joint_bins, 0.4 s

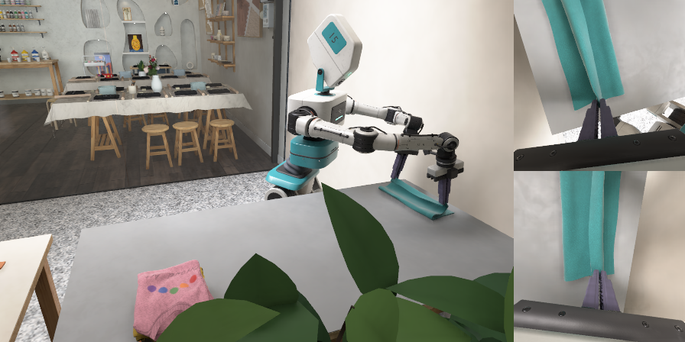R joints 87 15 -87 48 91 -78 -105, 650 -114 846, 13 17 -98, 66 72 21, 4. L joints 78 24 -78 94 90 -93 27, 432 44 844, -13 -16 -98, -65 -73 20, 6. Torso joints 289. Base. Camera 641 -1550 1478, -48 79 -38, 85 52 0

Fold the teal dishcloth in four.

118 121 130 117 124 141 124 9 119 133 127 120 125 135 113 14 128 128 128 128
